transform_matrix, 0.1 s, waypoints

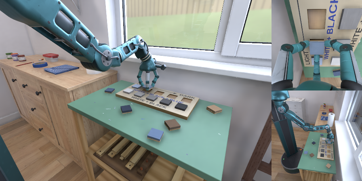R 497 394 802, 0 0 -100, -98 -21 0, 47, tips 0 -32 153, 29 17 152, -26 15 151. Base. Camera 275 -314 1107, 19 89 -41, 98 -22 -1
matrix: 0.205 -0.979 0.001 0.497 -0.979 -0.205 -0.002 0.394 0.002 0.000 -1.000 0.802; gripper: 0.047; thumb: 0.000 -0.032 0.153; index: 0.029 0.017 0.152; middle: -0.026 0.015 0.151
base: 0.000 0.000 0.000

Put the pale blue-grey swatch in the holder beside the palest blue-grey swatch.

matrix: 0.210 -0.978 0.003 0.498 -0.978 -0.210 -0.002 0.393 0.003 -0.002 -1.000 0.795; gripper: 0.032; thumb: 0.000 -0.028 0.151; index: 0.024 0.013 0.150; middle: -0.025 0.015 0.151
